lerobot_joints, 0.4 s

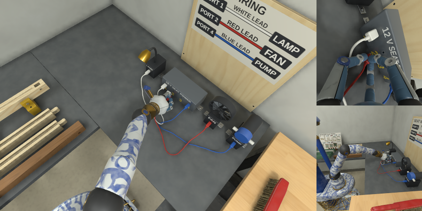R joints 5 29 33 96 95 -20 -39, 710 191 22, 81 15 -57, 43 -81 40, 5, tips 0 -13 145, 4 2 142, -10 9 146. Torso joints 292. Base. Camera 340 -65 826, 34 29 -90, 71 -70 4
{"j1.pos": 5.4, "j2.pos": 28.6, "j3.pos": 32.7, "j4.pos": 95.8, "j5.pos": 94.5, "j6.pos": -19.6, "j7.pos": -38.8, "grip.pos": 4, "thumb_x.pos": 0.0, "thumb_y.pos": -13.1, "thumb_z.pos": 145.5, "index_x.pos": 4.1, "index_y.pos": 2.4, "index_z.pos": 142.4, "middle_x.pos": -10.0, "middle_y.pos": 9.5, "middle_z.pos": 146.0, "t1.pos": 292.0, "forward.pos": 0.0, "left.pos": 0.0, "turn_left.pos": 0.0}

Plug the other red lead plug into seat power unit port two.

{"j1.pos": 5.5, "j2.pos": 28.2, "j3.pos": 32.8, "j4.pos": 96.1, "j5.pos": 94.8, "j6.pos": -19.7, "j7.pos": -38.9, "grip.pos": 0, "thumb_x.pos": 0.0, "thumb_y.pos": 1.6, "thumb_z.pos": 137.8, "index_x.pos": -7.7, "index_y.pos": -4.7, "index_z.pos": 134.1, "middle_x.pos": 8.4, "middle_y.pos": -5.0, "middle_z.pos": 132.8, "t1.pos": 292.1, "forward.pos": 0.0, "left.pos": 0.0, "turn_left.pos": 0.0}
